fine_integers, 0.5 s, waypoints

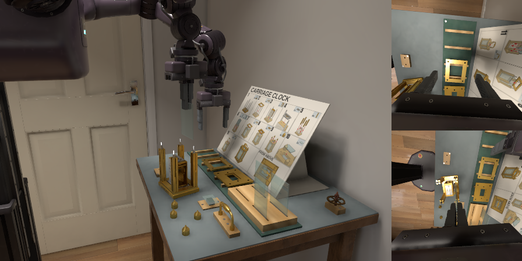R 391 9 258, 0 0 -100, 98 22 0, 2. L 530 152 149, -1 0 -100, 100 1 -1, 84. Base. Camera 168 -739 411, 30 91 -28, 95 -32 0
39085,877,25795,19638,24467,-35,197,53020,15249,14851,-22100,-22279,89,8355,0,0,0

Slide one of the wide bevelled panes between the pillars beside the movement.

39067,917,23277,19646,24542,-61,0,52976,15091,14703,-22157,-22317,55,8355,-10,-8,1
